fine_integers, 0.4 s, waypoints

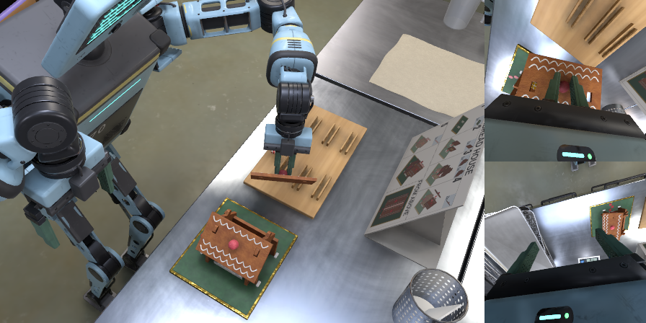R 379 -310 427, 1 0 -100, 0 100 0, 110. L 528 168 138, 12 -18 -98, 90 42 3, 20. Base. Camera 767 -546 1045, -29 57 -77, 85 52 7
37924,-31044,42713,-13,31333,47,11000,52755,16762,13788,15799,24767,-1292,1988,0,0,0

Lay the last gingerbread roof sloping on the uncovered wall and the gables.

37912,-31045,42708,-12,31330,59,11000,52844,6236,14612,21511,22579,-112,1398,-14,21,1
